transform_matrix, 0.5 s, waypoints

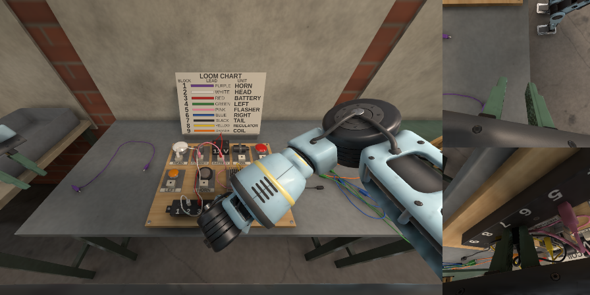R 399 -63 59, 54 -32 -78, 51 86 0, 11. L 389 469 234, -6 -29 -96, -97 26 -1, 28. Base. Head 0 45. Camera 183 0 543, 71 0 -70, 0 -100 0
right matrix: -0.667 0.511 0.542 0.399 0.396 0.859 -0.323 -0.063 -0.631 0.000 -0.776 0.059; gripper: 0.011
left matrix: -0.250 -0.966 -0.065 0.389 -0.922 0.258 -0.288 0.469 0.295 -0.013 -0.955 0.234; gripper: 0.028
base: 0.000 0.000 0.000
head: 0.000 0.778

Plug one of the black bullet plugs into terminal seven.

right matrix: -0.673 0.506 0.539 0.399 0.399 0.862 -0.312 -0.062 -0.623 0.005 -0.782 0.059; gripper: 0.024
left matrix: -0.251 -0.966 -0.066 0.389 -0.923 0.259 -0.283 0.469 0.291 -0.011 -0.957 0.233
